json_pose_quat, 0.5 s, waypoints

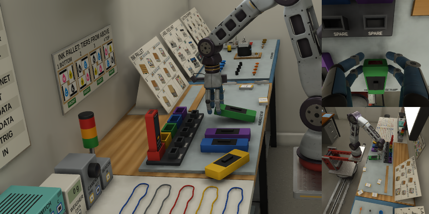R 715 -144 866, -1 0 -100, 1 -100 0, 49, tips 18 -33 147, 18 32 147, -18 36 147, -18 -36 147. Base. Camera 406 1586 1506, 28 -90 -33, -96 -26 -11
{"arm": {"position": [0.715, -0.144, 0.866], "rotation": [0.001, -1.000, -0.003, 0.005], "gripper": 0.049, "thumb": [0.018, -0.033, 0.147], "index": [0.018, 0.032, 0.147], "middle": [-0.018, 0.036, 0.147], "ring": [-0.018, -0.036, 0.147]}, "base": [0.000, 0.000, 0.000]}

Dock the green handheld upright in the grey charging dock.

{"arm": {"position": [0.643, -0.144, 0.943], "rotation": [0.000, -0.995, -0.002, 0.104], "gripper": 0.050, "index": [0.018, 0.033, 0.147], "middle": [-0.018, 0.023, 0.144], "ring": [-0.018, -0.023, 0.145]}}
